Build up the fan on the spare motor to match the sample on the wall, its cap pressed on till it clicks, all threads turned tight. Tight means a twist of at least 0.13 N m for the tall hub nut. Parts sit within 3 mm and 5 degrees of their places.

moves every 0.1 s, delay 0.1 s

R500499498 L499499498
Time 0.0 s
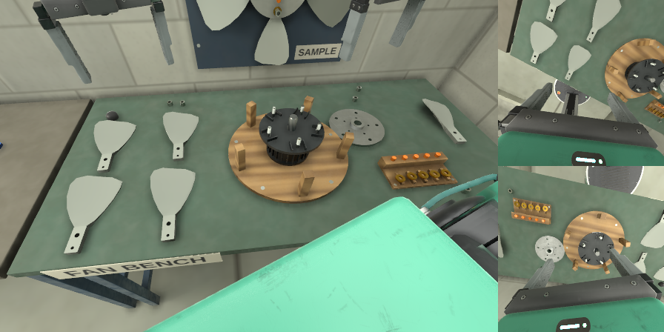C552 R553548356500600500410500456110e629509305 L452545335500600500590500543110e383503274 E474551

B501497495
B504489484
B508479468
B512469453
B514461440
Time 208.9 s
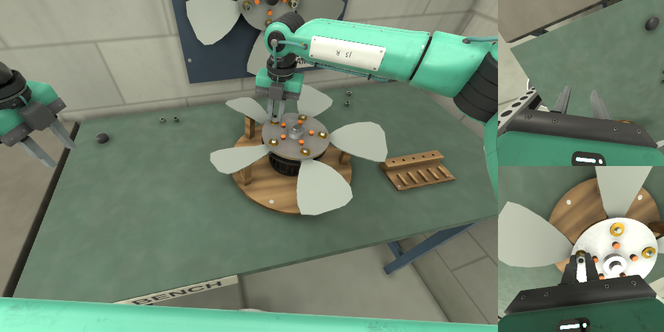C550 R515602381500600500587500451016e592542326 L404583329500600500531500595040e339547265 E503550

R501498499500561500500e495492501
R501498499499560500500
R502498499499560500500
R502498499500548500500
R501498499500525499500
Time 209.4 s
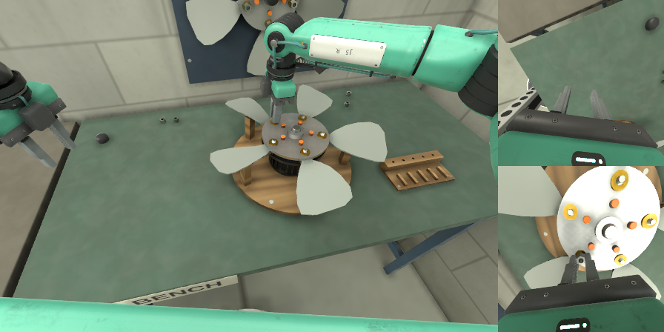C550 R515603381500600500504500400016e592539326 L404584329500600500531500595040e339547265 E503550

hold
R501498499500501500500
hold
hold
R501498499500500500510
R501498499500500500508
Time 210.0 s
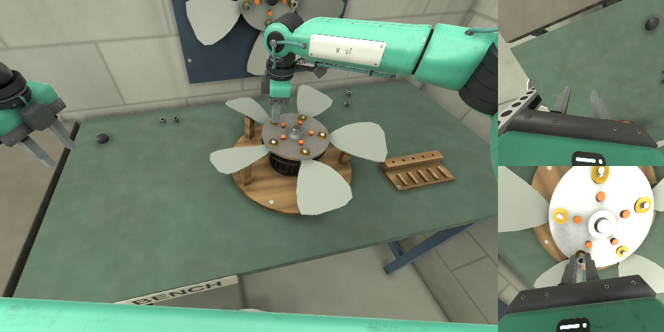C550 R515603381500600500497500400018e592539326 L404583329500600500531500595040e339547265 E503550

hold
hold
R501499498500486500500
R501499498500463500500
R501499499500446500500
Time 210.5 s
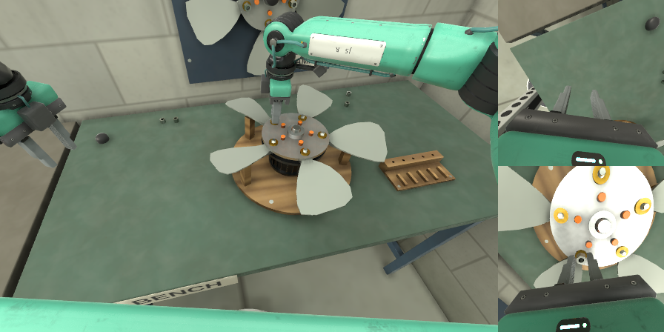C550 R515602381500600500510499401024e592539326 L404584329500600500531500595040e339547265 E503550

R501500499500440501500
R501500499501439501500
R501499499501440501500
R501499499501440500500
R501499499500439500500e498504501
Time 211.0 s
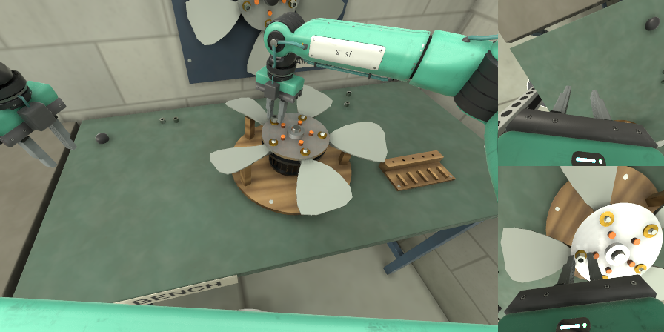C550 R515602381500600500592500461024e592543326 L404583329500600500531500595040e338547265 E503550

R501499499500439500500
R501499499500439500500
R501500498501440501500
R501500498501440501500
R501499499500440501500
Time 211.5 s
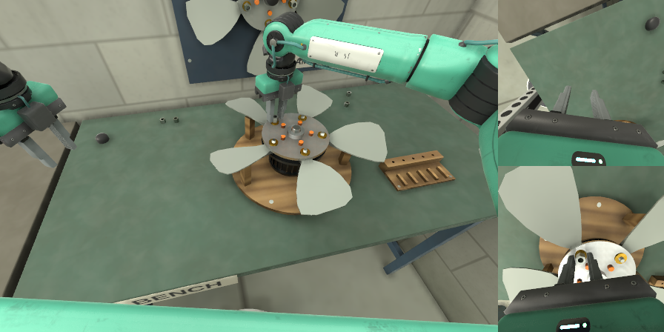C550 R515603381500600500577500564024e593545326 L404584329500600500531500595040e339547265 E503550

R501499499500439500500e497501501
R501499499501439500500
R501499499501439500500
R501499499500440500500
R501499499500440500500
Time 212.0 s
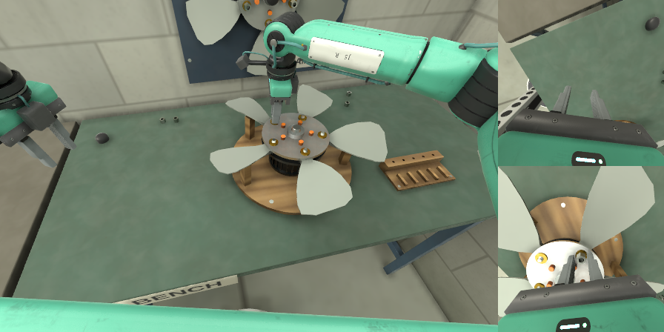C550 R515602381500600500479500598024e592546327 L404583329500600500531500595040e339547265 E503550

R501499499500439501500
R501499499500439501500
R501499499500440500500
R501499499501439500500e499500500
R501499499500440500500
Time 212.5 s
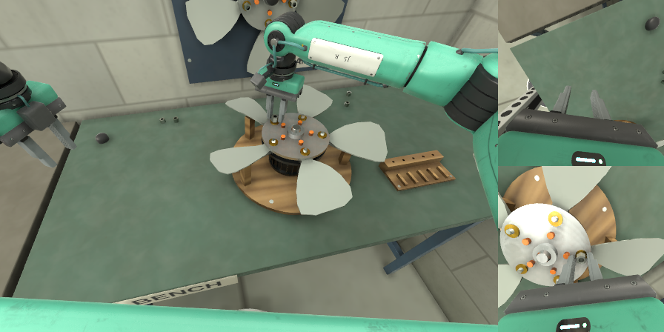C550 R515602381500600499404500526024e592548327 L404583329500600500531500595040e338547265 E503550

R501499499500440500500
R501499499500452500476
R501499498500476500500
R502499499500493500500
hold
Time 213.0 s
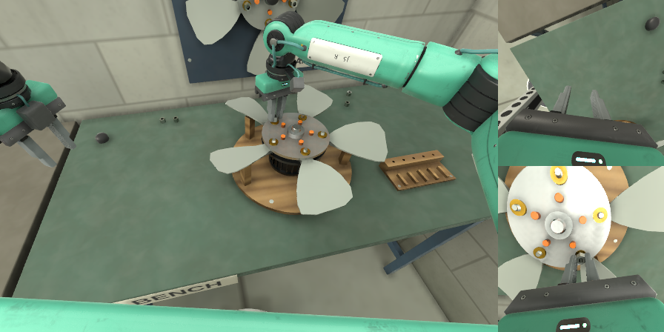C550 R515602381500600499412500452016e592548327 L404583329500600500531500595040e339546265 E503550

R501499499500513500500
R501499499500537500500
R501499499500554500500
R502499499500560500500
R502499499500561500500
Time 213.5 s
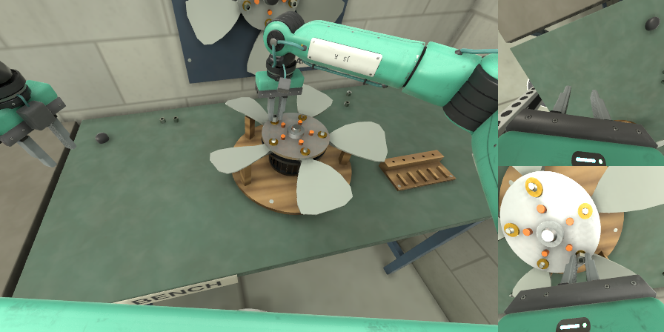C550 R515602381500600499400500505016e592548327 L404583329500600500531500595040e339546265 E503550

R501499499500561500500
R501499499500561500500e497495501
R501498499500561500500
R501498499500561499500
R501498499499561500500
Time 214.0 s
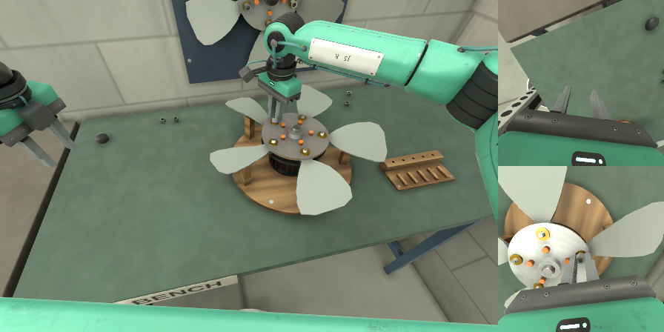C550 R515603381500600500458500591016e592546327 L404584329500600500531500595040e339547265 E503550

R501498499499561500500
R501498499500560500500
R501498499500560499500
R501498499500560499500
R501498499500560500500e498494500
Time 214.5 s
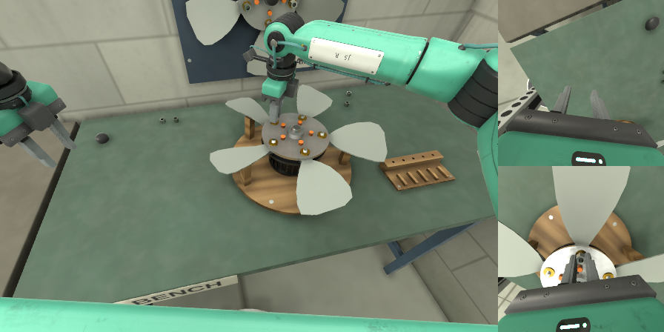C550 R515603381500600499561501579016e592545326 L404583329500600500531500595040e338547265 E503550

R501498499500561500500
R502498499500561500500
R502498499500561500500
R502498499499561499500
R501498499499561499500
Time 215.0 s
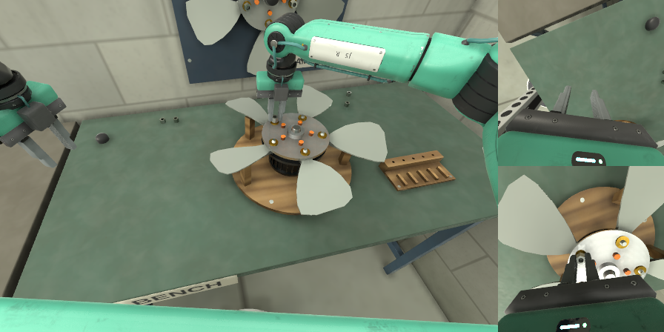C550 R515603381500600500598500482016e592543326 L404584329500600500531500595040e339547265 E503550

R501498499500561500500
R501498499500561500500
R502498499500560499500
R502498499499561499500e496493500
R502498499499547500500
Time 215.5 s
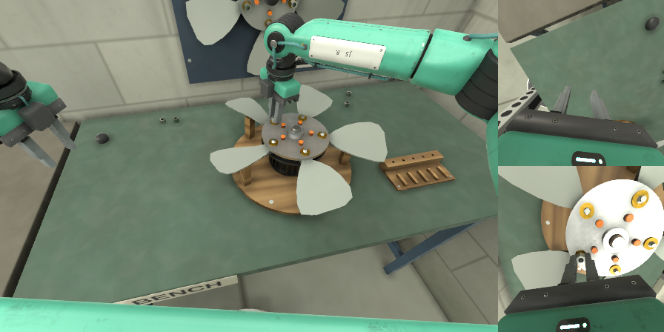C550 R515603381500600500529500404016e592540326 L404584329500600500531500595040e339547265 E503550

R502498499500524500500
hold
hold
hold
R502498499500500500510
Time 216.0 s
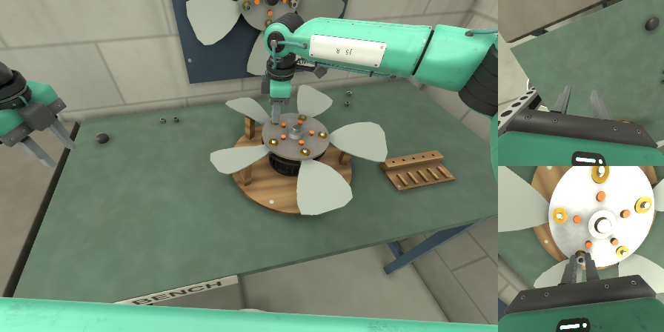C550 R515603381500600500497500400016e592539326 L404583329500600500531500595040e339547265 E503550

R502498499500500500508
hold
hold
R500499498500486500500
R500499498500463500500
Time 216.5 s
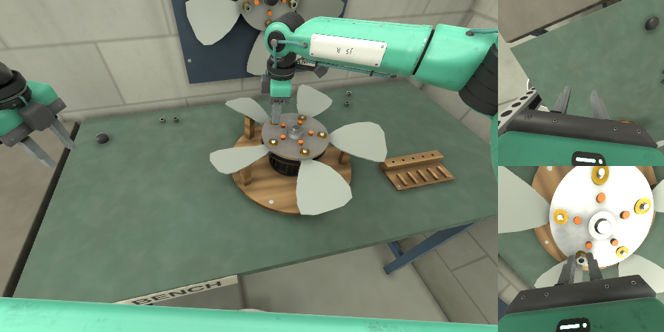C550 R516602381500600500503500400024e592539326 L404583329500600500531500595040e339547265 E503550

R500499499500446500500
R501499499501441500500
R501500499501439500500
R501500498500439500500
R501499499500439500500e498503501
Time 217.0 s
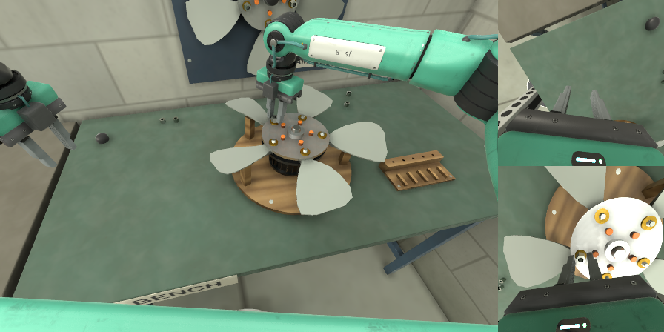C550 R515602381500600499587499451024e592542326 L404583329500600500531500595040e338547265 E503550

R501498499500439501500
R501499499501439501500
R501500499501440501500
R501500499500440500500
R501499499500439500500
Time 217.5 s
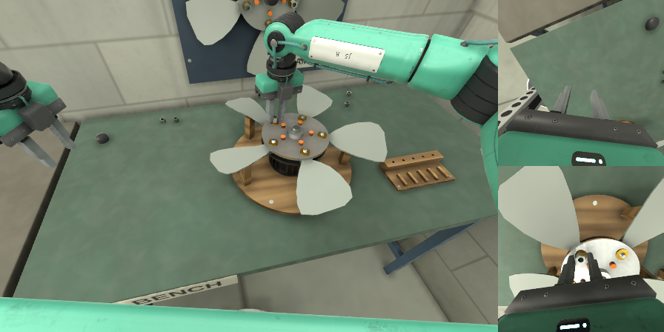C550 R515603381500600499584500555024e592545326 L404583329500600500531500595040e338547265 E503550

R501498499500439500500
R501499499501439501500e500501500
R501499499501440501500
R501499498500439500500
R501499498500439500500
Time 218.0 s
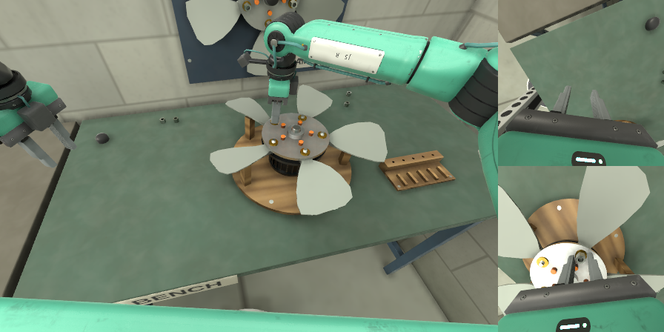C550 R515602381500600500490500599024e592546327 L404583329500600500531500595040e338547265 E503550

R501499499500439500500
R501499499500439501500
R501499499500439501500
R501500499501439500500
R501499499501439500500
